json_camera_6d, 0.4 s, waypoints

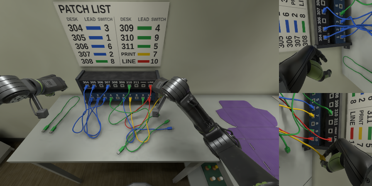R 127 4 549, 48 28 83, -67 -49 55, 2, tips 15 34 124, 16 57 125, 7 45 62, -10 42 56, -22 42 51. L -406 -6 517, -55 24 80, -62 52 -58, 16, tips 15 -25 124, 15 -68 125, 6 -44 74, -10 -40 66, -22 -39 59. Base. Head 0 42. Camera 1351, 0 -75 -67
{"right": {"position": [0.127, 0.004, 0.549], "rotation": [-0.562, 0.826, 0.050, -0.674, -0.491, 0.552], "gripper": 0.002, "thumb": [0.015, 0.034, 0.124], "index": [0.016, 0.057, 0.125], "middle": [0.007, 0.045, 0.062], "ring": [-0.010, 0.042, 0.056], "little": [-0.022, 0.042, 0.051]}, "left": {"position": [-0.406, -0.006, 0.517], "rotation": [0.555, 0.820, 0.138, -0.625, 0.521, -0.582], "gripper": 0.016, "thumb": [0.015, -0.025, 0.124], "index": [0.015, -0.068, 0.125], "middle": [0.006, -0.044, 0.074], "ring": [-0.010, -0.040, 0.066], "little": [-0.022, -0.039, 0.059]}, "base": [0.000, 0.000, 0.000], "head": [0.000, 0.726]}

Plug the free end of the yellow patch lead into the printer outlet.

{"right": {"position": [0.090, -0.021, 0.524], "rotation": [-0.404, 0.913, -0.057, -0.852, -0.353, 0.387], "gripper": 0.000, "thumb": [0.017, 0.052, 0.117], "index": [0.019, 0.041, 0.118], "middle": [0.007, 0.045, 0.062], "ring": [-0.010, 0.043, 0.055], "little": [-0.021, 0.042, 0.051]}, "left": {"position": [-0.405, -0.006, 0.517], "rotation": [0.555, 0.820, 0.138, -0.625, 0.521, -0.582], "gripper": 0.016, "thumb": [0.015, -0.025, 0.124], "index": [0.015, -0.068, 0.125], "middle": [0.006, -0.044, 0.073], "ring": [-0.010, -0.040, 0.066], "little": [-0.021, -0.039, 0.059]}, "base": [0.000, 0.000, 0.000], "head": [0.000, 0.726]}
